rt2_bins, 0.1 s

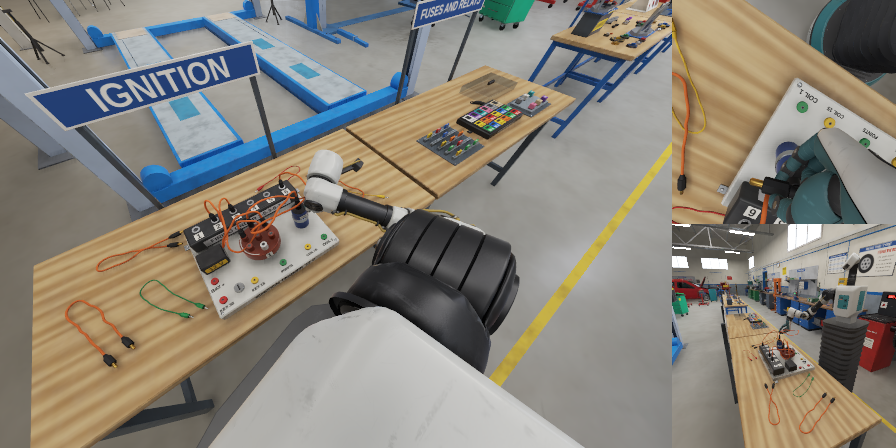R 401 -411 191, 80 -31 -51, -45 25 -86, 3, tips 15 35 124, 18 61 125, 7 45 63, -10 42 56, -22 41 51. Base. Head -52 55. Camera 34 -63 736, 35 -45 -82, -79 -61 0

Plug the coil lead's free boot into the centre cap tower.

0 133 144 135 145 114 122 255 128 129 128 128 127 127 128 128 128 128 128 128 128 128 128 128 128 128 128 128
